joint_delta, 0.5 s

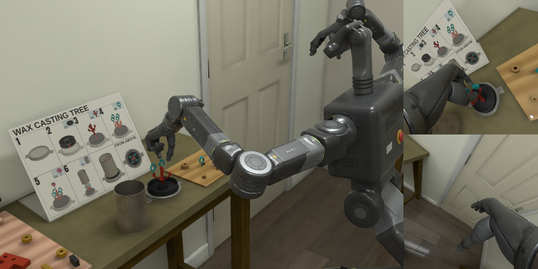R joints 156 79 -91 115 -78 105 -143, 345 -366 281, 0 0 -100, 100 0 0, 96, tips 15 -12 123, 21 106 124, 4 106 125, -13 107 122, -28 104 102. L joints 102 81 -73 98 81 -75 20, 503 465 116, 0 0 -100, -100 -4 0, 10, tips 15 -30 125, 15 -66 126, 6 -44 74, -10 -40 66, -22 -39 59. Torso joints 192. Base. Camera -438 1416 787, 58 -70 -41, -78 -62 -4

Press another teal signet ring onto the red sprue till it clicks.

R499500500501500499500500 L470492489489487538502499t500500500i501503499m500500500r500500500l500500499 B500500500
